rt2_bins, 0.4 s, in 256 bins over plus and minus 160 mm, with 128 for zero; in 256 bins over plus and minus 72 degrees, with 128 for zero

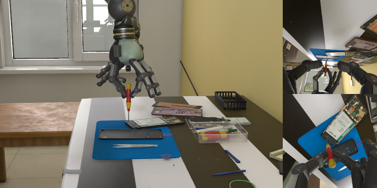R 337 71 799, 7 -11 -99, 90 -43 11, 5, tips 0 -12 144, 23 78 145, 0 11 146, -23 78 145. L 348 270 788, 0 -71 -71, 100 0 0, 29, tips 0 24 129, 23 -102 129, 0 -23 131, -23 -103 129. Base. Camera 321 -1054 1051, 4 97 -22, 100 -4 0

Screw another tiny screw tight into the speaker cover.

0 129 129 134 127 127 143 255 128 128 128 128 128 128 128 128 128 128 128 128 128 128 128 128 128 128 196 128 128 128 128 128 128 128 128 128 128 128 128 128 128 128
